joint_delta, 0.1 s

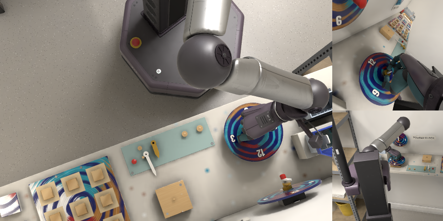R joints 45 78 50 99 80 -82 -23, 477 -165 51, 1 0 -100, -22 -98 0, 8, tips 17 31 107, 18 62 108, 7 45 62, -10 42 56, -22 41 51. Torso joints 858. Base. Camera 411 -420 1320, -10 8 -99, 61 79 1

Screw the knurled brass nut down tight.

R485531525409622434601492t501505498i501493497m500500500r500500500l501499501 B500500500
